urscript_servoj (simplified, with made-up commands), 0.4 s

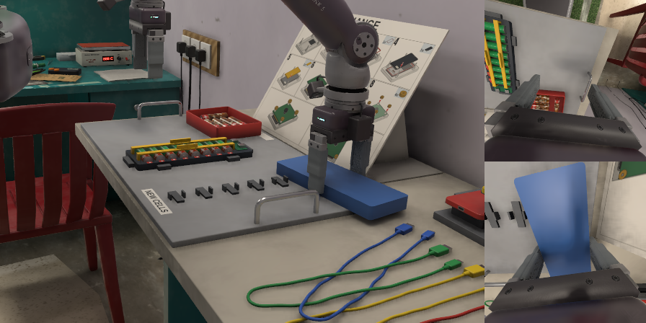R joints 0 72 12 45 0 50 77, 604 -193 29, 0 -1 -100, 97 23 0, 83. L joints 7 22 24 112 0 22 -3, 389 228 143, -1 0 -100, -7 100 0, 94. Torso joints 803. Base. Camera 115 -939 363, 37 87 -33, 92 -38 4
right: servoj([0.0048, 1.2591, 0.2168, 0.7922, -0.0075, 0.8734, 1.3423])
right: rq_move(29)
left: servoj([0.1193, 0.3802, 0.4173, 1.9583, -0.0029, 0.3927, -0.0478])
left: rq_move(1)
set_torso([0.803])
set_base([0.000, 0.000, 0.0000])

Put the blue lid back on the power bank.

right: servoj([0.0044, 1.2415, 0.2163, 0.8021, -0.0080, 0.8852, 1.3427])
right: rq_move(76)
